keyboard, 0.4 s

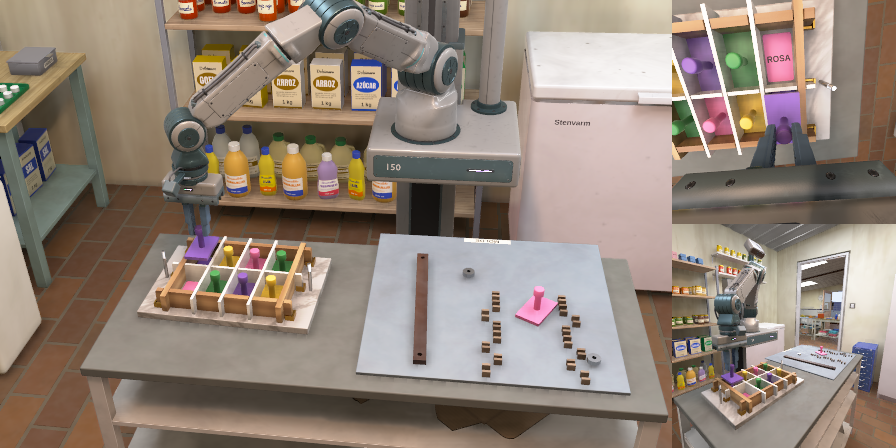R -305 894 1400, 0 100 0, -98 0 19, 18. Base. Camera 1009, -2 54 84, 100 3 0

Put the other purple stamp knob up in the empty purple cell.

> f7 x18
